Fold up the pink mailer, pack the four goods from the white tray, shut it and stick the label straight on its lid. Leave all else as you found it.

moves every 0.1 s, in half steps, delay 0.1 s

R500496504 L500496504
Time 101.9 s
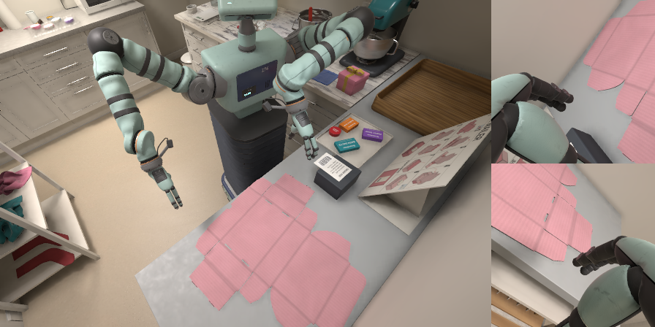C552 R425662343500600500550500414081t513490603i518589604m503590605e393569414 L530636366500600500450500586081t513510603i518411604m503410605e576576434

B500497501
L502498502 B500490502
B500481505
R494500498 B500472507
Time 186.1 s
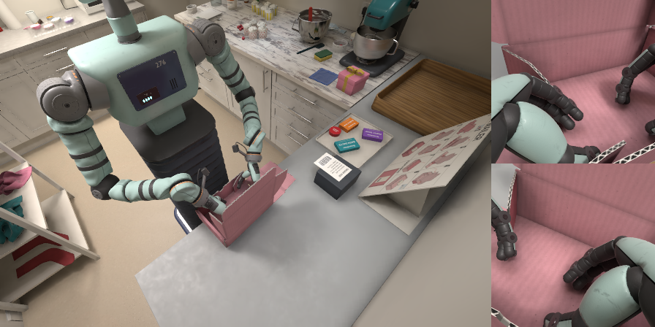C552 R468687343531587539568509427036t513515604i518563605m504565606e365658351 L481685357439570462437487577030t513482604i517439605m504439606e486656466

hold
hold
Rm499499501 L501496501
L515478505
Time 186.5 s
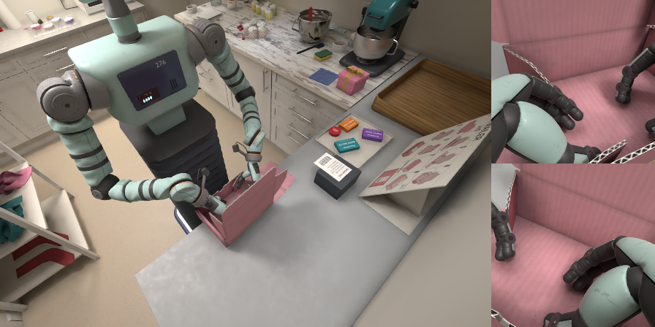C552 R468687342531587539568508427036t513515604i518563605m503564606e365658351 L481685358439570462437487577031t513483605i517439605m504439606e486656466

L531456513499502499500t499502499i500498500m500498499
L545446526496504496500t499509499i500493500m500493500e538476525
Rm499498500 L553448538491508490500t500516499i500488500m500487500e541470539
L547472546485514484500t500512500i500489500e531468553
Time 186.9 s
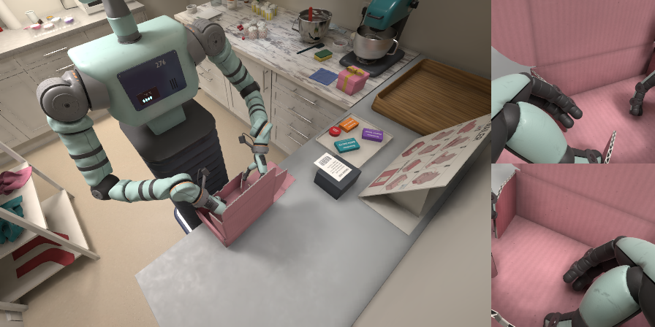C552 R468687342531587539568509427035t513515604i518563605m504564606e365658351 L489676362440571462439490578040t512487604i518435605m504435605e491653469

L536498551481518479500t500506500
Rm498498501 L527510554480520478500
L527512554479520476500t500499500
L527514554479520476500
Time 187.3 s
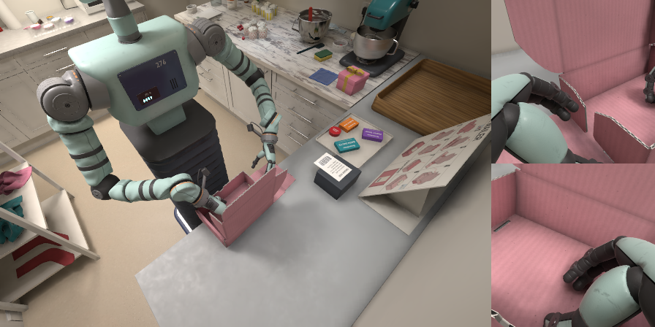C552 R468687343531587539568509427036t513515604i518563605m503564605e365658351 L498676373446574460450511586058t512496604i518426605m504426605e497645482

Rm499497501 L527514554480520478500e509466546
L529514552480520478500e488484538
L527512551479520476500
Rm499497501 L526512552479520476500
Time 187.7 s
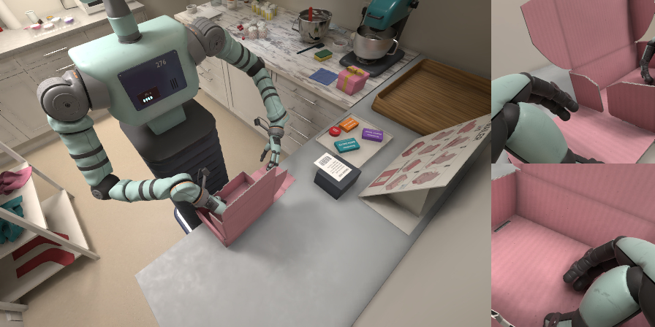C552 R468687343531587539568509427035t513515604i518563605m503564605e365658351 L505679385453576455467532589057t512495604i518426605m504426605e498638492

L524512554479520476500
L526512552479520476500
Rm499496501 L527514551480520475500
L526516549480520475500
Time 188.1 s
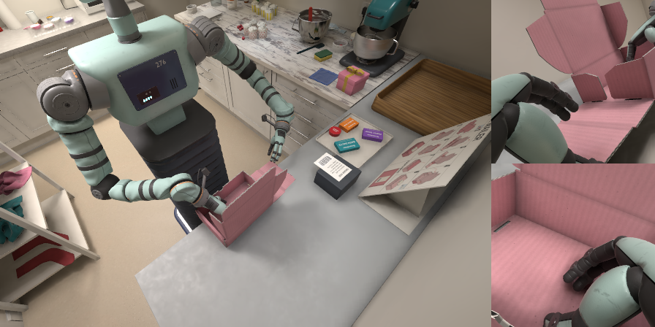C552 R468687343531587539568508427035t513515604i518563605m503564605e365658351 L511682397460576449488551585057t512495604i518426605m504426605e489642495

L523522546480520478500
L517532536480520478500
L512544525480520475500
L504560513481520476500
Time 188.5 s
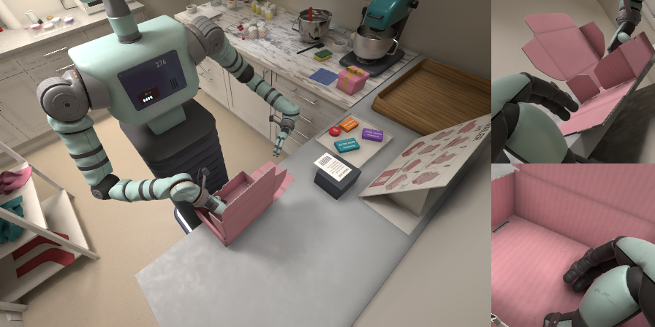C552 R468687343531587539568509427035t513515604i518563605m503563605e365658351 L516689406465574442510564576057t512495604i518426605m504426605e486646493

L494570500483518478500
L480558478487514482500
L468534462492510488500
Rm499498500 L472494463496506493500
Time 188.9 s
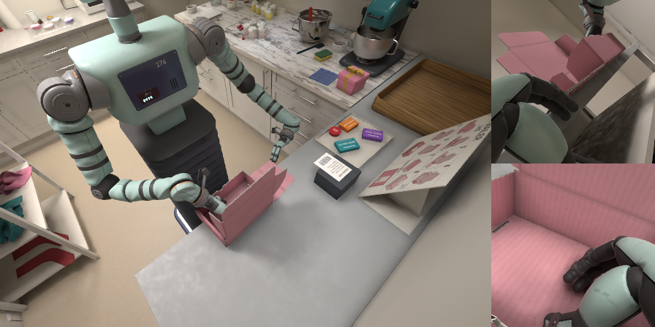C552 R468687343531587539568509427035t513515604i518563605m503562605e365658351 L514702403468570437529571564057t512495604i518426605m504426605e486651481

L479458471500502497500
Rm499499501 L484430479506502497500
L488412481512506495500m500499500
Rm499500501 L486406467516514491500
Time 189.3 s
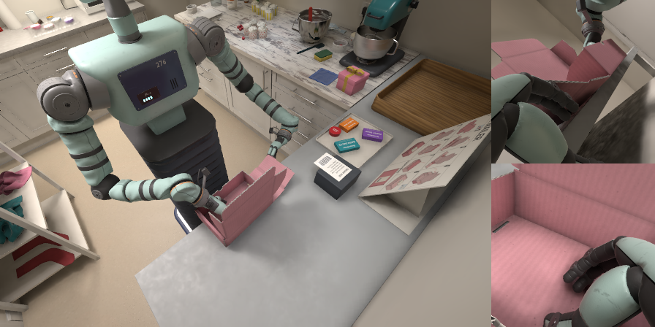C552 R468687343531587539568509427035t513515604i518563605m503562605e365658351 L510692398469573439533568565057t512495604i518426605m504427605e485652483

L484410450519518488500
L485430436522522486500
L484452426522524486500
L484470423521522484500
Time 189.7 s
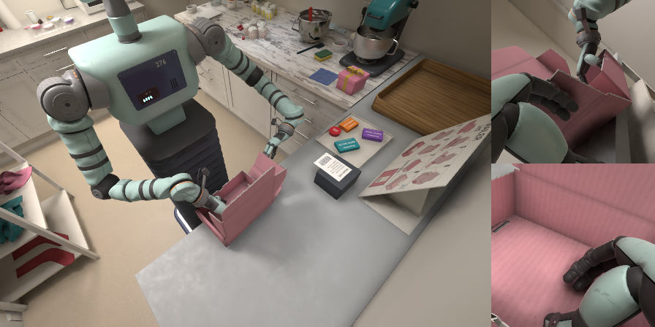C552 R468687343531587539568509427035t513515604i518563605m503563605e365658351 L507676386469584456549554568057t512495604i518426605m504426605e496645483

Rm500499502 L482484427522522483500
Rm500500502 L479490432524520479500
L476486438522516477500m499498500
Rm499501502 L473470449524508476500
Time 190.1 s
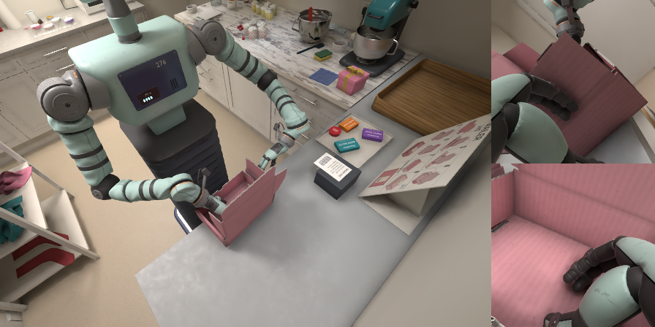C552 R468687342531587539568509427034t513515604i518563605m504562605e365658351 L504673371477594477567533567057t512495604i518426605m504426605e510640467

L470456457525502474500
L464470460525500474500
Rm499502502 L459498461524500476500
L463524468521500478500m500495500
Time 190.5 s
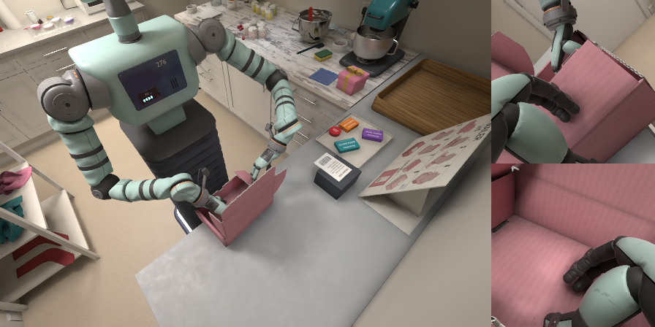C552 R468687343531587539568509427035t513515604i518563605m503562605e365658351 L498668362495600496572506569054t512495604i518430605m503428605e519632452

L471542477516500482500t500497500i500503500m500501500
Rm499502502 L480544483509500489500t500495500i500505500m501505500
L487536485t500495500
L493528493t500495500i500505500m500505500
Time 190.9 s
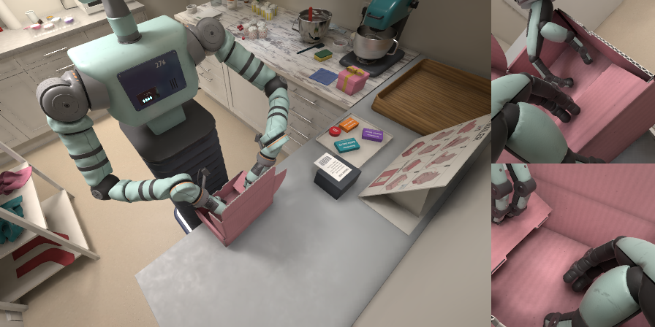C552 R468687343531587539568509427035t513515604i518563605m504562605e365658351 L493676358506600506572492569049t513492604i517432605m503430605e518633442

Rm498502502 L497522500499500501500t500495500i500505500m500505501
Rm498503502 L500516503t500496500i500499500m500499501
L500512503499500501500t500496500i500498500
L501512504497500503500t500496500
